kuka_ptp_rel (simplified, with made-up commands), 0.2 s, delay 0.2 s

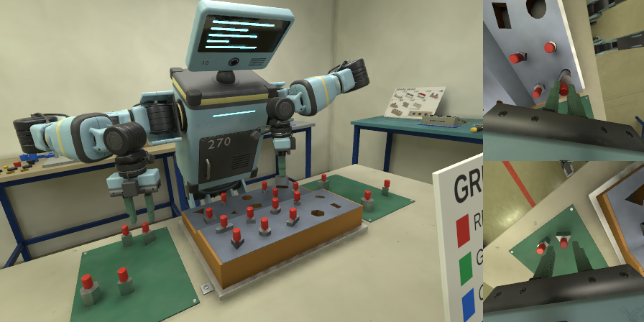R joints 125 86 -101 133 -91 88 -112, 343 -377 76, 0 0 -100, 36 93 0, 34. L joints 134 25 -106 128 -80 74 -23, 343 71 98, 0 1 -100, -85 53 0, 15. Torso joints 421. Base. Camera 965 -391 378, -86 43 -29, 47 88 -7

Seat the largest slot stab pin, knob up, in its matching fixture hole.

R: PTP_REL {A1 -0.55, A2 0.00, A3 -0.27, A4 0.18, A5 -0.60, A6 -0.56, A7 0.20}
L: PTP_REL {A1 -0.53, A2 0.19, A3 -0.21, A4 0.00, A5 -0.42, A6 -0.46, A7 -0.11}
L: GRIP(11.4)
